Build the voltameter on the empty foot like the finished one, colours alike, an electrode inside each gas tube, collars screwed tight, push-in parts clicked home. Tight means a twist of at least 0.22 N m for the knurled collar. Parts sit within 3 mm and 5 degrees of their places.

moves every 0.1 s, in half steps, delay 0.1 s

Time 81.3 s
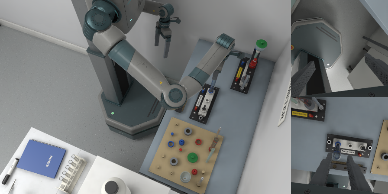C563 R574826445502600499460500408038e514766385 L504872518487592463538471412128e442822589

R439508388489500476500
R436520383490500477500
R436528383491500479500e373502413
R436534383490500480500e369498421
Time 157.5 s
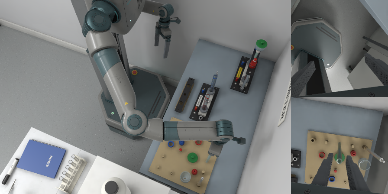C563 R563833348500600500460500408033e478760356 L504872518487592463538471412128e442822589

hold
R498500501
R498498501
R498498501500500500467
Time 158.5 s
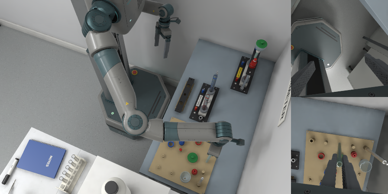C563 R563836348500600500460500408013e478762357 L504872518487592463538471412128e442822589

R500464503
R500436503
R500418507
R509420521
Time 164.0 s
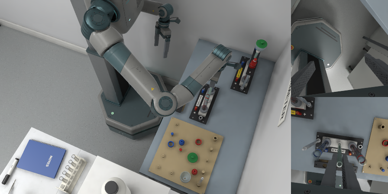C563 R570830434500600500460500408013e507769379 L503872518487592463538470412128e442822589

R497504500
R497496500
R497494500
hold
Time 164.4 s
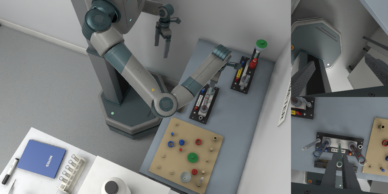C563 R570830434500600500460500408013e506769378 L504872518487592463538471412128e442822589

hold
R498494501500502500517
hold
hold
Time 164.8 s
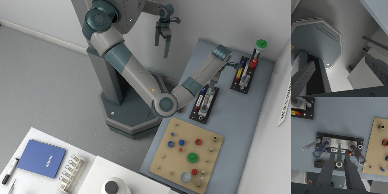C563 R570829434500600500460500409030e506769378 L504872518487592463538471412128e442822589

hold
R498496501
R498482501
R497464500
R498444497
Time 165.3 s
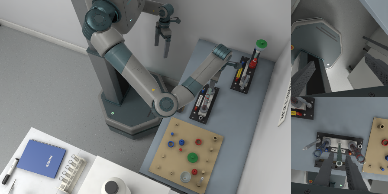C563 R570828434500600500459500409030e506769378 L504872518487592463538471412128e442822589

R496434488
R491440459
R486458425500500500503e466462453
R480474392e444468440
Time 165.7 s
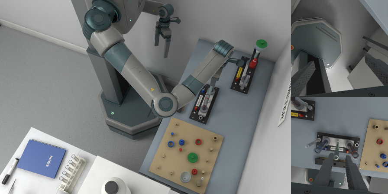C563 R569818430500600500459500409031e506764376 L504872518487592463538471412128e442822589

R476488373
R474496364
R476502363
R476504363
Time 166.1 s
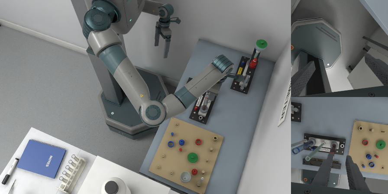C563 R565816408500600500459501409033e495759365 L504872518487592463538471412128e442822589

R476506363
R476510363
R477512364
R477514364e448482472
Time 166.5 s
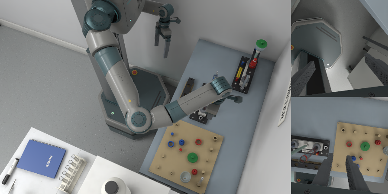C563 R561817384500600501459501409033e482757357 L504872518487592463538471412128e442822589

R477514364
R477516364497500500500
R477518364
R477520364
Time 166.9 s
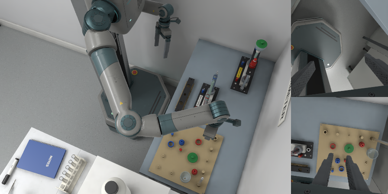C563 R557821360500600501459501409033e473754353 L504872518487592463538471412128e442822589

R477522364
R476526367
R476532370
R479538377
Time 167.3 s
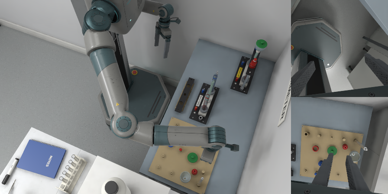C563 R553825336500600501459501409033e470754351 L504872518487592463538471412128e442822589

R480542392
R487544424
R493540458e519508508
R498526484
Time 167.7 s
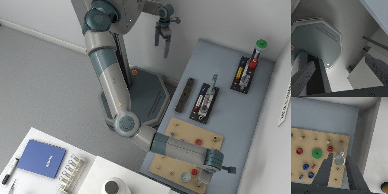C563 R550833319500600501459501409033e472755353 L504872518487592463538471412128e442822589

hold
R498500501
hold
hold
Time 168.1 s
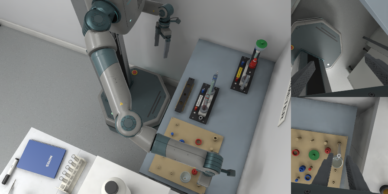C563 R550835317500600500459500409033e473756353 L504872518487592463538471412128e442822589

R498508504
R499518506
R499532506
R499540506
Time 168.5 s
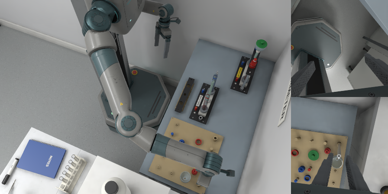C563 R550837317500600500459500409033e473757353 L504872518487592463538471412128e442822589

R498544504
R500544503
R498540501
R500532503
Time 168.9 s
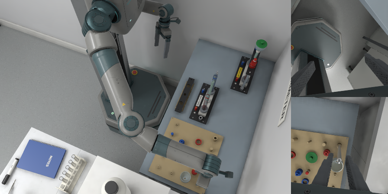C563 R550845318500600500459500409033e475760355 L504872518487592463538471412128e442822589

R500518503
hold
hold
hold
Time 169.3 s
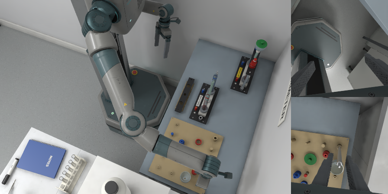C563 R550849318500600500459500409033e476762356 L504872518487592463538471412128e442822589

R497496502500500500467
hold
hold
hold
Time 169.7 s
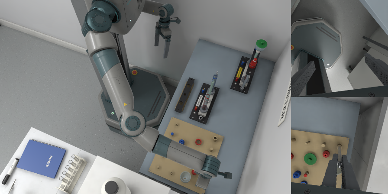C563 R550849318500600500459500409010e476763356 L504872518487592463538471412128e442822589

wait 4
R501496504
hold
hold
hold
R498480504
R498462504
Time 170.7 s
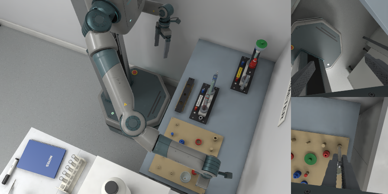C563 R550849318500600500459500409010e476763356 L504872518487592463538471412128e442822589

R498438504
R498426511500498500500
R503430533500492500500
R503444560500484500500
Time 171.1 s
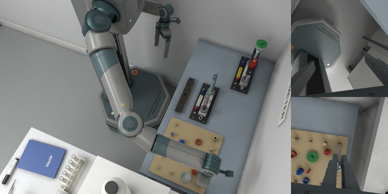C563 R550841318500600500460500409011e473759354 L504872518487592463538471412128e442822589

R508460592500474500500e479488489
R507470615501468502500e481490492
R510478628501464502500e489496496
R510484636503466500500e497502500
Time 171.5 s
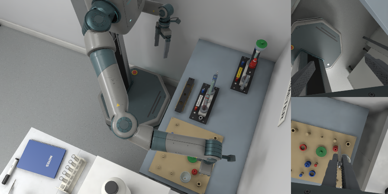C563 R551833331500600499472499404010e469756352 L504872518487592463538471412128e442822589

R510488636503468500500
R510492638503472500500
R512496637500472500500
R512498637500472500500
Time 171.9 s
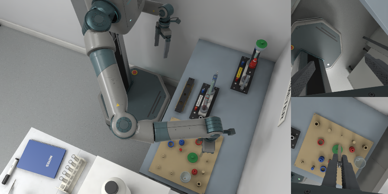C563 R553831354500600500491500400010e469757352 L504872518487592463538471412128e442822589

R510500638500472500500
R512502637503472500500
R512504637503470500500e549516525
R510506636501468502500
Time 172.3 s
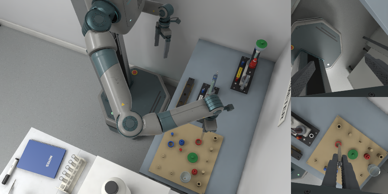C563 R556832377500600499508499400010e474761355 L504872518487592463538471412128e442822589

R511508633500464500500
R509512627500464500500
R507516605502470499500
R504520578502480499500
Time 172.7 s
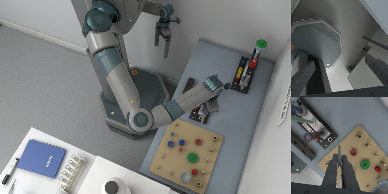C563 R558833399500600499528499404010e483764360 L504872518487592463538471412128e442822589

R501528544500490500500
R500530520
R499524506500498500500
hold
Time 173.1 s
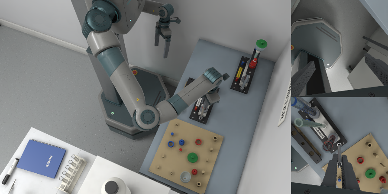C563 R559838409500600499536499407010e488768364 L504872518487592463538471412128e442822589

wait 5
R498498501
hold
hold
R497508500
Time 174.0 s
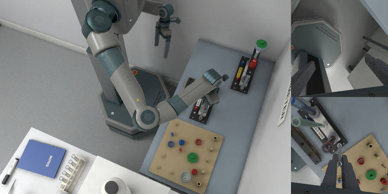C563 R559840409500600500537500407010e488768364 L504872518487592463538471412128e442822589

R496516501
R496522501
R498522501
R498524501
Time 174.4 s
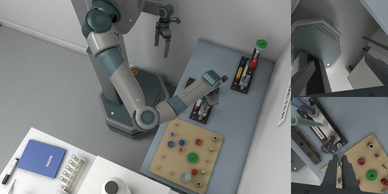C563 R559842409500600500537500407010e487770364 L504872518487592463538471412128e442822589

R500526503
R498530501
R498530501
R498528501
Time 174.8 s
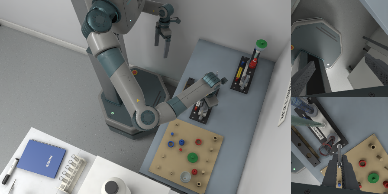C563 R559847409500600500537500407010e487772365 L504872518487592463538471412128e442822589

R498528501
R498530501
R498528501
R497520500
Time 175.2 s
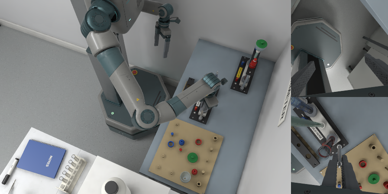C563 R559848409500600500537500407010e487773366 L503872518487592463538470412128e442822589

R497512500
R497502500e496496495
R496496501e499492496
R497494502
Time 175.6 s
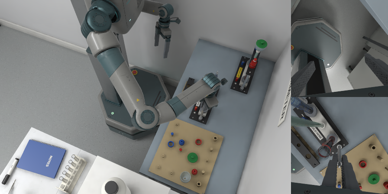C563 R559848409500600500537500407010e487772366 L504872518487592463538471412128e442822589

hold
R498494501
hold
hold
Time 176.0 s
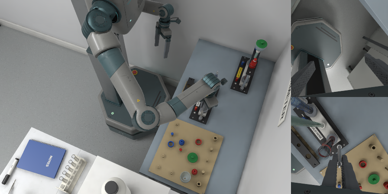C563 R559848409500600500537500407010e487772365 L504872518487592463538471412128e442822589

hold
R498494501500500500513
hold
hold
hold
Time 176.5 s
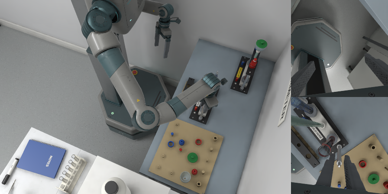C563 R559847409500600500537500407023e487771365 L504872518487592463538471412128e442822589

R498490501
R500474503
R498452501
R498432501
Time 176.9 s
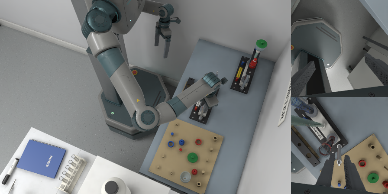C563 R559845409500600500537500407023e487771365 L504872518487592463538471412128e442822589

R484428499
R465442494
R444468495500492500500
R431492505500478500500
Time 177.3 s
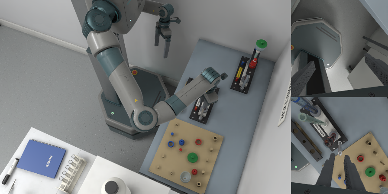C563 R556835408501600500537500407023e486766362 L504872518487592463538471412128e442822589

R429516526500464500533
R437538553500456503500
R451558575500454503500
R465572592500454500500
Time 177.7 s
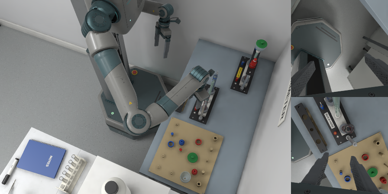C563 R545838413500600500555500417056e479767359 L504872518487592463538471412128e442822589

R475582599500456500500e533550540
R482586602500458500500
R485592599500458500500
R488594597500458500500
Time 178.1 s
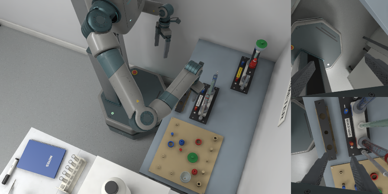C563 R541852430500600500575500434056e484775366 L504872518487592463538471412128e442822589

R488596590502458499500
R490592576502458499500
R490584556500468500500
R493568533500480500500
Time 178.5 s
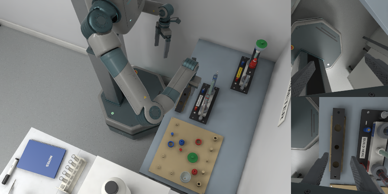C563 R539869444500600500589500455056e490785376 L504872518487592463538471412128e442822589

R498546517
R498524507
hold
hold
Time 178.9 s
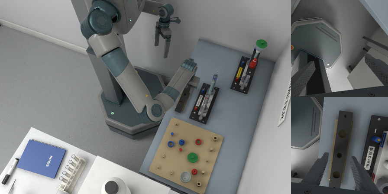C563 R539877447500600500592500460056e491790380 L504872518487592463538471412128e442822589

hold
R500506500
R498516501
R498530501
R498538501
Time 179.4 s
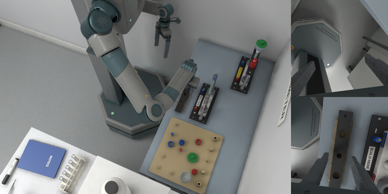C563 R539878447500600500592500460056e491791381 L504872518487592463538471412128e442822589

R498536501
R498530501
R498518501
hold
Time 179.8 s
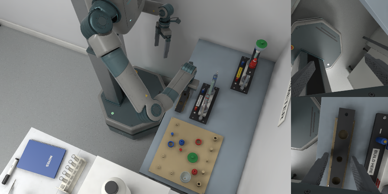C563 R539884447500600500592500460056e490793382 L504872518487592463538471412128e442822589

hold
hold
R498498501500502500460
R498498501500500500460
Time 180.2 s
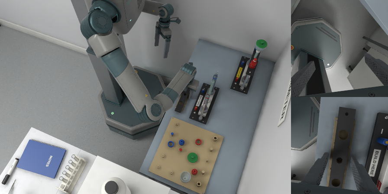C563 R539886447500600500592500460056e490794383 L504872518487592463538471412128e442822589

R498498501500500500460
R498498501500500500490
R498498501500500500490
R498498501500500500490
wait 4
R500484500
R500464500
